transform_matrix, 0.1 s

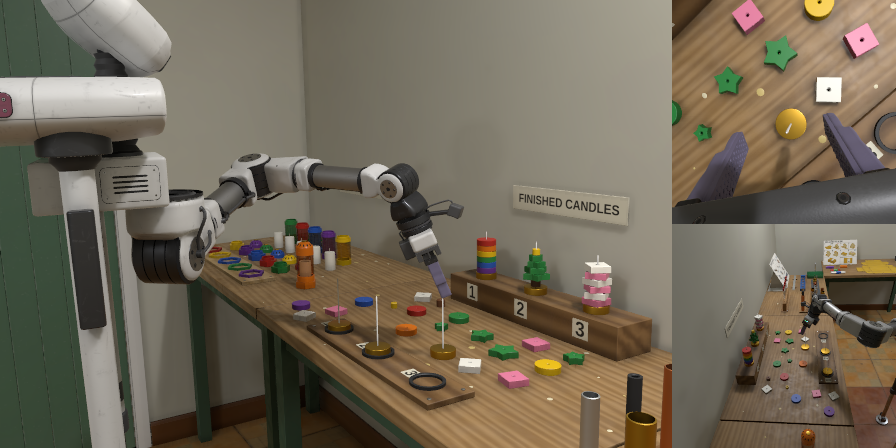R 757 -46 148, 35 -14 -93, -37 -93 0, 72. Base. Camera 161 -1128 483, 32 93 -17, 94 -33 -3
matrix: 0.861 -0.371 0.347 0.757 -0.344 -0.928 -0.139 -0.046 0.374 0.000 -0.927 0.148; gripper: 0.072
base: 0.000 0.000 0.000

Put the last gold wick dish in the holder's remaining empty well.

matrix: 0.861 -0.371 0.346 0.757 -0.344 -0.929 -0.139 -0.046 0.373 0.001 -0.928 0.116
